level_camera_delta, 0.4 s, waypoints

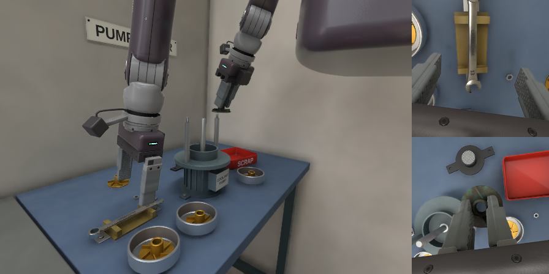R 52 41 645, -29 90 33, 76 1 66, 20. L -139 198 398, -16 99 4, -68 -14 72, 94. Base. Camera 276, 1 23 97, 100 -3 0

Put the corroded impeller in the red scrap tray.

R545552582501520500488 L437510604486590528500 B500500500
